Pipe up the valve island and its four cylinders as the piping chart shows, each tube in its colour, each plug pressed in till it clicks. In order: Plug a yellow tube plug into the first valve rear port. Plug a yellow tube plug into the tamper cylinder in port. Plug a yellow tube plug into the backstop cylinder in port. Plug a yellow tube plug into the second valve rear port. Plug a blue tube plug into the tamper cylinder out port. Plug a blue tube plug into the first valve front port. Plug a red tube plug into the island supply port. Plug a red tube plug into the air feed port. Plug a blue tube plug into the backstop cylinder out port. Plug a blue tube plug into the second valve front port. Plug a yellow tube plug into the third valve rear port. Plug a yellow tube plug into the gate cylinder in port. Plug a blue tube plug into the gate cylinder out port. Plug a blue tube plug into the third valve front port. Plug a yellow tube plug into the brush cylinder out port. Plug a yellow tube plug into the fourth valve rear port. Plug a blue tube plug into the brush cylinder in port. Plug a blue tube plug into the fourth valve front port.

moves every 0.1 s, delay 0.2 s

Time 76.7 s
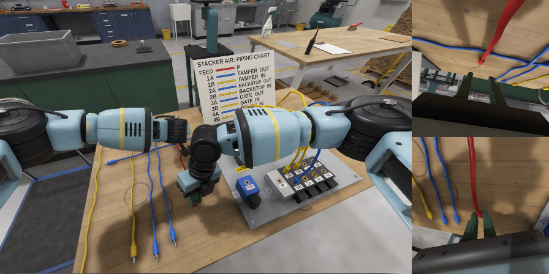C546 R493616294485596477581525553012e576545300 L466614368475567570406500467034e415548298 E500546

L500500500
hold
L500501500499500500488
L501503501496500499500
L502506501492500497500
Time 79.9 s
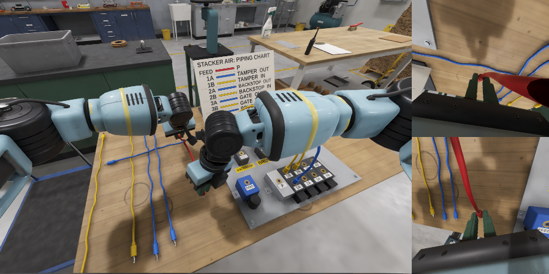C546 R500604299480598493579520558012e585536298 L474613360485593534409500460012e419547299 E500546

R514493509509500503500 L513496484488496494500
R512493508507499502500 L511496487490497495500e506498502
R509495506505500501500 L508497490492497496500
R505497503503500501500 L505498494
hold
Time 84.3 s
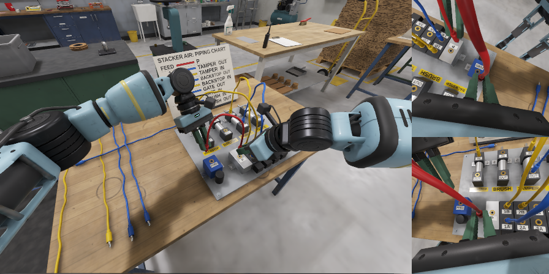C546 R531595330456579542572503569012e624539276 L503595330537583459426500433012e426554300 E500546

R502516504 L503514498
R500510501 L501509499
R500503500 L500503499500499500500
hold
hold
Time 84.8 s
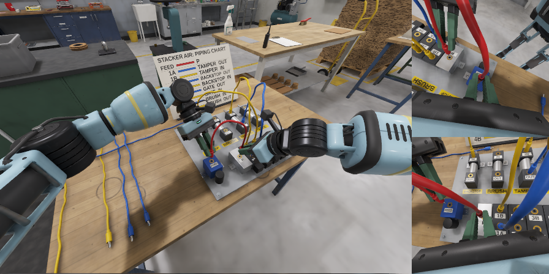C546 R533602334453576546571502570012e626544274 L507600327545576453428499430012e427559299 E500546

L500500501
hold
hold
hold
hold
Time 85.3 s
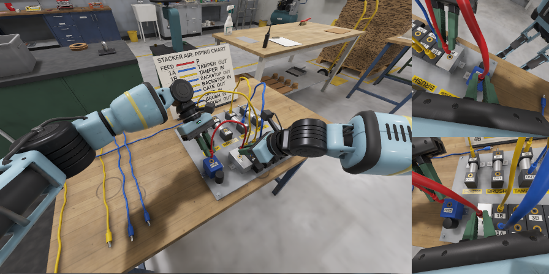C546 R533602334453576546571502570012e626544274 L506600327546576453429499430012e426559299 E500546

hold
R500502501 L500503500
R501505502 L501505500
R501506502 L501507501501501500500
R501506502500499500500e499499501 L501507501
R500506501 L500506500
R500505500 L500505500
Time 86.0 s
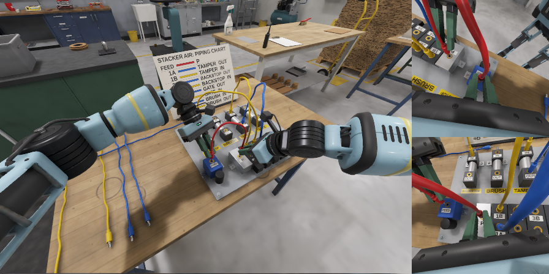C546 R534604335453576546571502570012e625545274 L507602328545576454428500430012e427560299 E500546

R500506500 L500506500
R500506500 L500505500
L500503500
hold
hold
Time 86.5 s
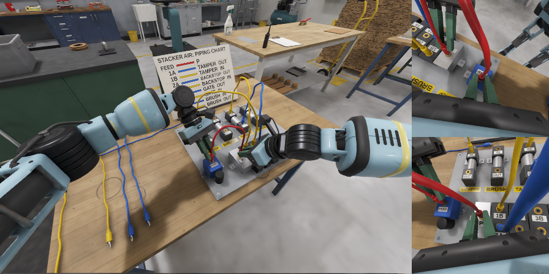C546 R534607335453575546571502571012e625546275 L507605328545576454428500430012e427562299 E500546

R500502500 L500502500
R500504500 L500504500
R500506500 L500506500
R500508500 L500507500500500500500
R500508500 L500508500
R500508500 L500508500
R500510500 L500510500
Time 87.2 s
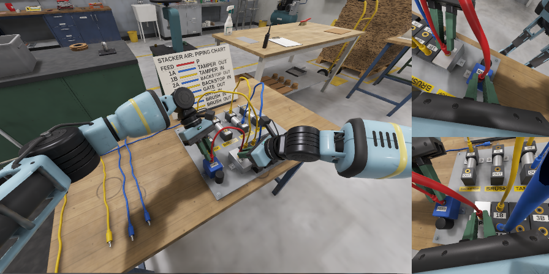C546 R534609335453575546571501571012e625547275 L507607328546576454428500430012e427563299 E500546

R500512500 L500511500
R500512500 L500512500
R500511500
hold
hold
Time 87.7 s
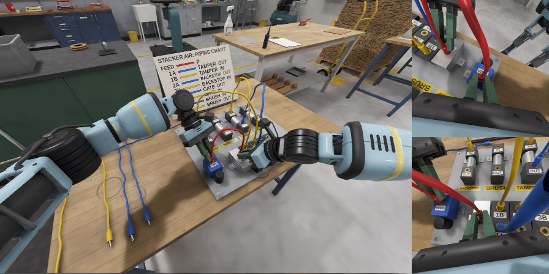C546 R534610336452574547571501571012e625548275 L507608328546576454429501430012e428564299 E500546

R500504500499500500500 L500504500500500500500
R500500500500500500500 L500500501
R500499500 L500499500
L500499500501500500500
hold
hold
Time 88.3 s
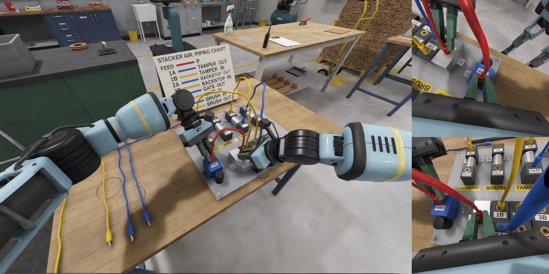C546 R534610335452574547571501571012e625548274 L507608328546575453428501430012e427564298 E500546

R500499500500500500510 L500499501500500500510
hold
hold
hold
hold
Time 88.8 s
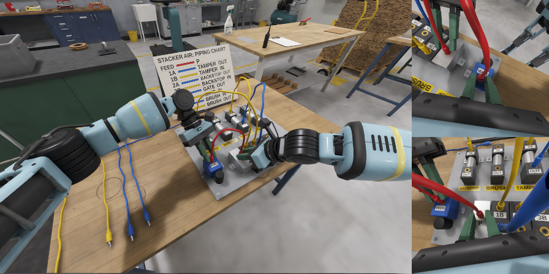C546 R534610335452575547571501571022e625548274 L507608328546576454429501430022e427564298 E500546

hold
R506492494 L494492506
R510484487 L487485512
R506482479497501497500e508486492 L482484516503502503500e498483503
R498486474493503494500e498484503 L478489516506503506500e497481504
R486492474490504491500 L478496514510504508500
R476499475489505489500 L480505510511505510500
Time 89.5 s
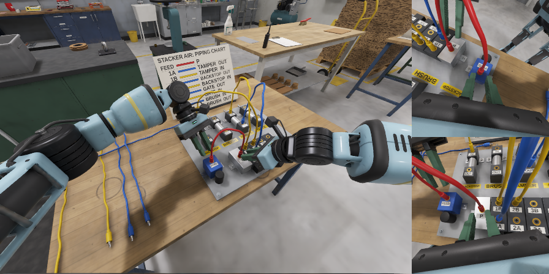C546 R536604330454576546571501570022e628545271 L502603332544577455428501431022e427560299 E500546

R472502475488506489500 L481509510512506511500
R472503475487506489500 L482509510513506510500
R473502475487506489500 L484508512513505510500
R473501476487506490500e454489527 L483507513513505510500
R472502475487505491500e454490523 L483507516513506509500
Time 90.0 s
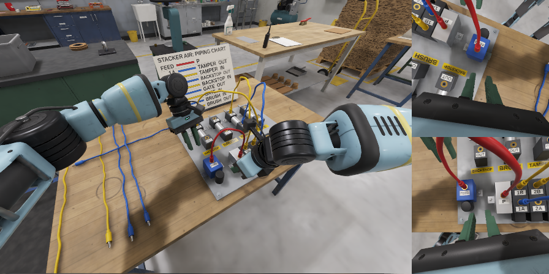C546 R524603315474591531578501562022e613538285 L491604339526592470421502439022e423553299 E500546

R473502474487505491500 L483506518513506509500
R474501474486506491500 L484505520513506509500
R474502473486506491500 L484506521514506509500
R474500474486505492500 L484503523514506508500
R475501475486505493500 L484503523514506507500e496492500
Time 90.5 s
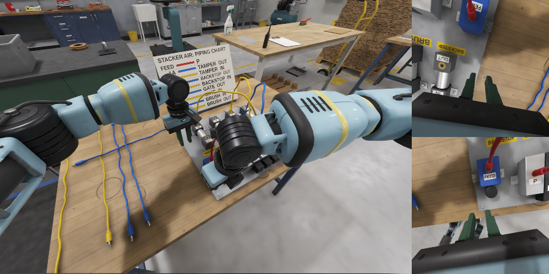C546 R509604301493599509585501553022e589535297 L482608348506599492414501448022e422549300 E500546

R478501477488505493500 L486503522513505506500
R481501479489505494500 L487502520511504506500
R484501483490504496500 L489503517509504505500
R488501487492503497500e483503501 L492502514508504503500
R493500493 L496501507505502502500
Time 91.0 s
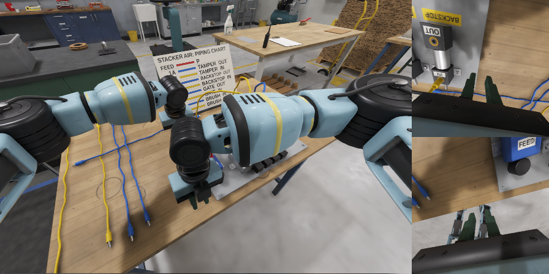C546 R497604289506599486590500544022e569537301 L474610359495599515410501457022e420546299 E500546

R498500498 L499500502
R500500500500500500500
hold
hold
hold
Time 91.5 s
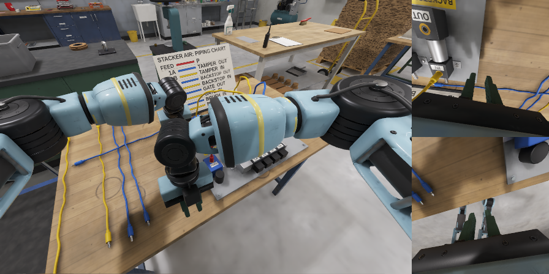C546 R493604284509597477591501541022e564538301 L471610364491597524408501461022e419546299 E500546

B503500504
B511500517
R500500501 B521500534
B530500549
B537500559
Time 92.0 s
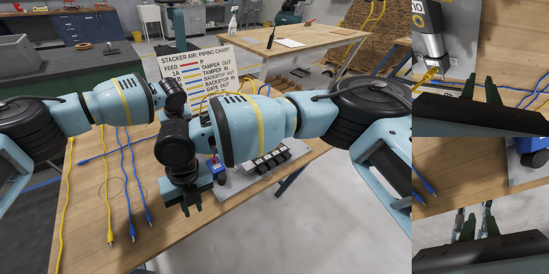C546 R493604285509597477591501541022e565538300 L471609364491596525408501461022e421546300 E500546

B540500564
B539500562
B535500556
B528500546
B518500530
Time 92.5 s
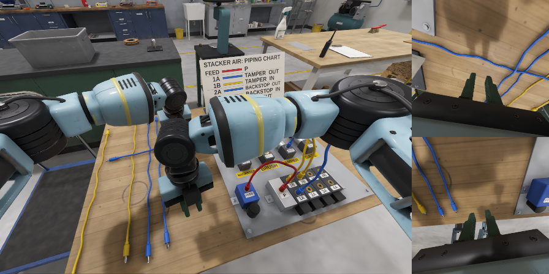C546 R493604284509597477591501541022e566538297 L471610364491597524408501461022e421546299 E500546

B508500513
hold
hold
hold
hold
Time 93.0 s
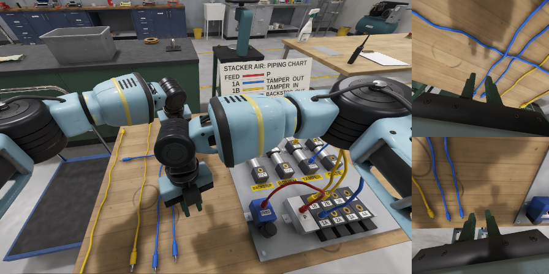C546 R493604284509597477591501541022e564538301 L471610364491597524408501461022e419546299 E500546

hold
hold
hold
R497501495497501498512 L497500507503501501512
R494502490493503497500 L493500515507503503500
R490503486490505496500 L489500522510504505500
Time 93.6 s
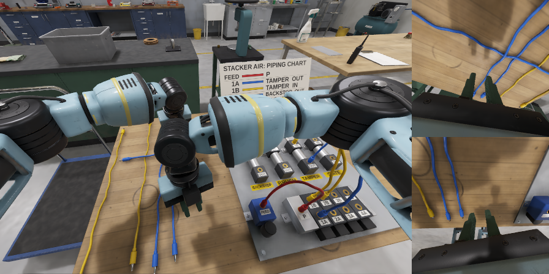C546 R493604284509597477591501541022e564538301 L471610364491597524408501461022e419546299 E500546

R489504483487505495500 L487499527513505505500
R489504482486505494500 L487499529514506505500
R488503482485506495500 L486499529515506505500
R488503483485506495500 L486497529515505505500
R489503484485506495500 L486497529515505504500
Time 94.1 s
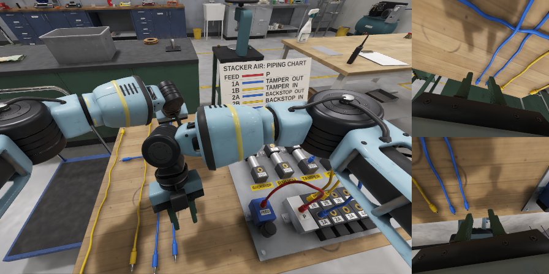C546 R488605276515589457594500533034e556544301 L466610376486589544405500469034e419547299 E500546

R490503485486505496500 L487497528515505504500
R491504486487505497500 L488499525514505504500e497504499
R492509488488504497500 L490504522512504503500e501504500
R494514491490503497500 L492509518510503502500e501509499
R496516495494502498500 L495513511506502501500
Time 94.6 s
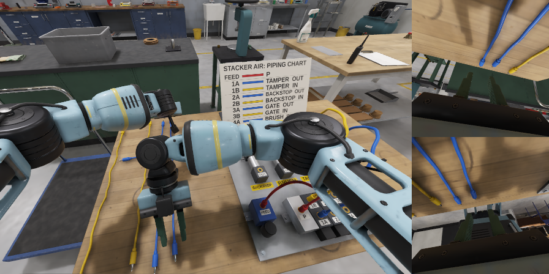C546 R482607267515572433597500523034e550555299 L458608392485572568402500478034e417549298 E500546

R498515498497502500500 L497514505503501500500
R499509499 L500508502
R500503500500500500500
hold
hold
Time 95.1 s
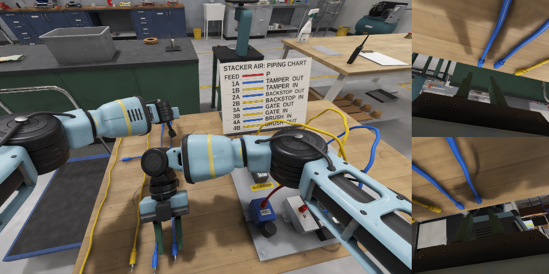C546 R480614265514564425598500519034e547563297 L456614397486564575402500481034e418553298 E500546

R501505501500500500488e499498500 L501506500500500501488
R501510502 L502511501
R501511503501499500500 L503513501
R501511502 L502512501
R501511501 L501512500
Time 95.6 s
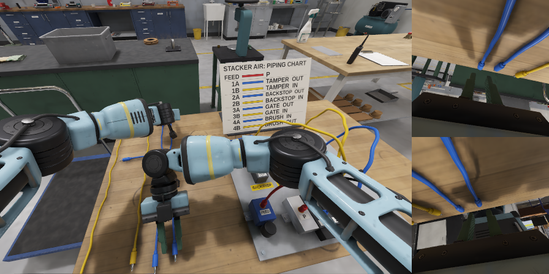C546 R480617265515564425598500519022e546563297 L456617397485564575402500481022e420555298 E500546

R500511501 L500510500
R500507501 L501507500
R500504500 L500505500
hold
hold
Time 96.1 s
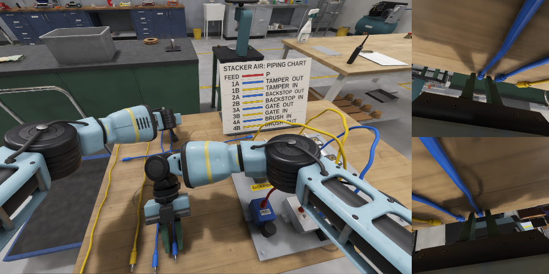C546 R481622266516565425598500520022e545566296 L457622398485564575402500481022e422559298 E500546

R500500500 L500500500
hold
R500500500500500500478 L500500500500499500478
hold
hold
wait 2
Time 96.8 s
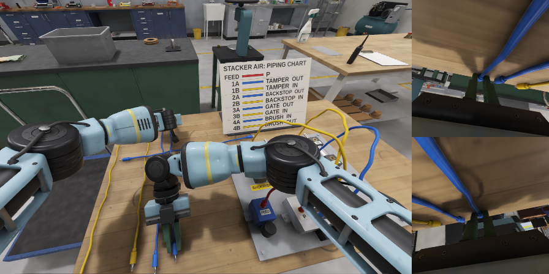C546 R481622266515565425598500520013e545566296 L457623398485564575402500481013e423559298 E500546

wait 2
R500489502 L500488498
R501476503500499500500 L500477496499500500500
R507467502503495501500 L500475495495498499500
R515463500506491502500e510469509 L500479494490496498500
R520461499508488503500 L500482493486496497500
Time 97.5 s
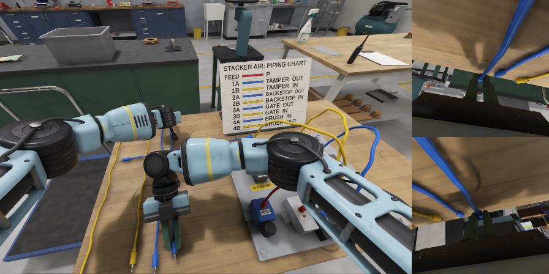C546 R481617267516565425598500520013e546564296 L457618397485564575402499481013e420556298 E500546

R522461498509486503500 L500485492485495496500
R524463498509486503500 L501486491486494496500
R526464500509486504500 L504487490486494496500
R529465503509487505500 L507488488486494495500
R531467506509487505500 L509489486486493495500
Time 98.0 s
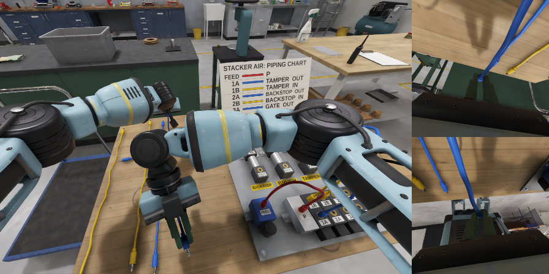C546 R491596266527577442591500542013e553546300 L457608393483581556404500472013e423549300 E500546

R533467507509487505500e529470498 L511489484487492496500
R534467509508487506500e532468495 L512489482488492495500
R535469510508488507500 L513489481488492495500
R534471510508489507500e540467488 L514490481489492495500e509496500
R532474510507490506500e538468485 L513493482490492495500e508496502
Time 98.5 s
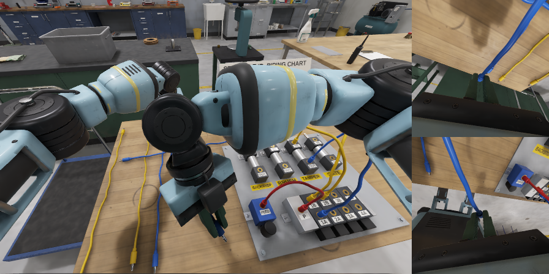C546 R509578269530588464577500563013e569530300 L462602385486594532409500460013e431545301 E500546

R528476509506491506500e536473483 L511491485491493495500
R524480508505492505500e531479484 L510491488493494496500
R519485506503494504500 L508496489495496497500
R510492504502497502500 L505498494497498498500
hold
